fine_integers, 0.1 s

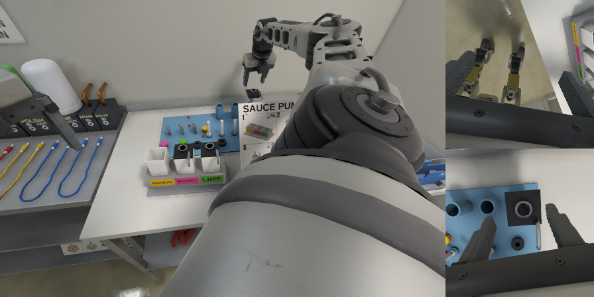R 327 -774 188, 18 -24 -95, -71 -71 4, 65. L 396 -78 335, 0 0 -100, 0 -100 0, 110. Base. Head -61 46. Camera 80 -70 541, 34 -61 -72, -87 -49 0
32740,-77410,18790,27347,-11239,3997,6533,39620,-7793,33455,31408,25,14,11000,0,0,0,-10573,7979

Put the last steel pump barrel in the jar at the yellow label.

32600,-77969,18333,26652,-13073,4218,6533,39611,-7786,33460,31409,25,9,11000,5,-1,0,-10567,7977
